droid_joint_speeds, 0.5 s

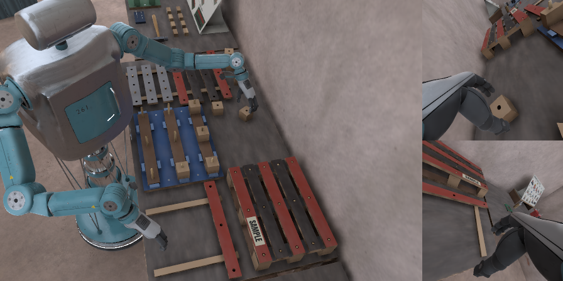R joints 52 28 -50 87 34 -71 32, 581 -160 149, 0 0 -100, 98 20 0, 82, tips 15 -2 125, 21 95 126, 4 95 126. L joints 9 43 31 69 59 -72 -47, 400 607 83, 0 0 -100, -99 14 0, 70, tips 15 -4 125, 21 -89 126, 4 -89 126. Torso joints 417. Base. Camera 988 -410 1245, -38 50 -78, 76 65 5

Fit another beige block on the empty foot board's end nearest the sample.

[0.00, 0.00, 0.00, -0.01, 0.00, 0.00, 0.00, 0.14, 0.000, 0.000, 0.000, 0.000, 0.000, 0.000, 0.000, 0.000, 0.000, 0.12, 0.01, -0.08, -0.18, -0.04, 0.07, -0.04, 0.27, 0.000, 0.000, 0.000, 0.000, 0.000, 0.000, 0.000, 0.000, 0.000, 0.000, 0.000, 0.000, 0.000]
